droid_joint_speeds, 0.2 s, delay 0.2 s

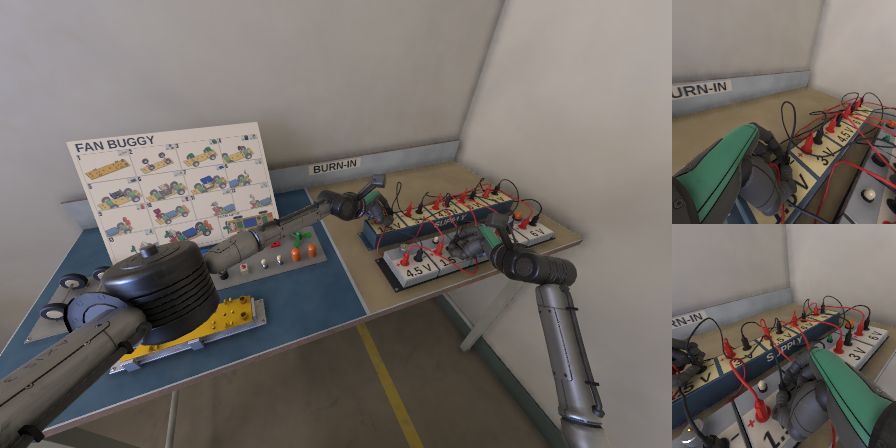R joints 14 13 12 108 25 -58 41, 588 -288 39, 45 53 -72, 81 -58 8, 1, tips 19 35 106, 19 57 108, 7 45 63, -10 43 56, -22 42 51. L joints 78 2 -79 45 76 -24 46, 684 -153 51, -1 -70 -71, -99 9 -7, 1, tips 21 -36 107, 18 -58 109, 7 -46 62, -10 -43 56, -23 -42 50. Torso joints 214. Base. Head 0 31. Camera 158 1 473, 77 0 -64, 0 -100 0

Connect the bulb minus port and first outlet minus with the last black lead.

[0.00, 0.00, 0.00, -0.01, 0.00, 0.00, 0.00, 1.00, 0.000, 0.000, 0.000, 0.000, 0.000, 0.000, 0.000, 0.000, 0.000, 0.000, 0.000, 0.000, 0.000, 0.000, 0.000, -0.01, -0.03, 0.01, -0.05, 0.02, 0.02, -0.06, 1.00, 0.000, 0.000, 0.000, 0.000, 0.000, 0.000, 0.000, 0.000, 0.000, 0.000, 0.000, 0.000, 0.000, 0.000, 0.000, 0.000, 0.000, 0.000, 0.00, 0.00, 0.00]
